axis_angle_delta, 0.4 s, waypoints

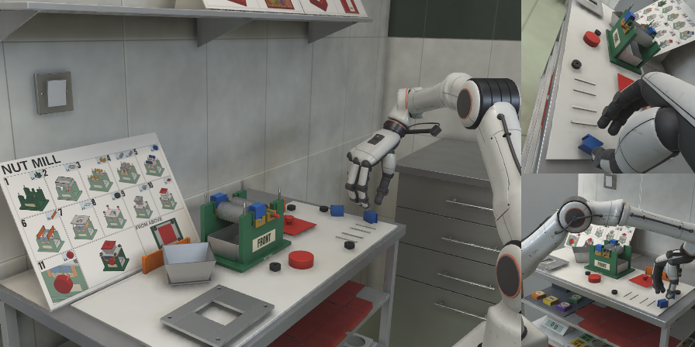R 592 -277 73, 1 1 -100, 26 97 1, 31, tips 22 41 176, 33 93 178, 9 93 178, -14 57 94, -30 55 85. Base. Camera -190 907 530, 69 -67 -27, -69 -72 2

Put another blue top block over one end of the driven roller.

position: -0.3 0.0 -3.3; rotation: 0.18 0.59 0.79 0.7; gripper: 3.1; thumb: 0.0 0.0 0.0; index: 0.0 0.1 0.0; ring: 0.0 0.0 0.0; little: 0.0 0.0 0.0
base: 0.0 0.0 0.0
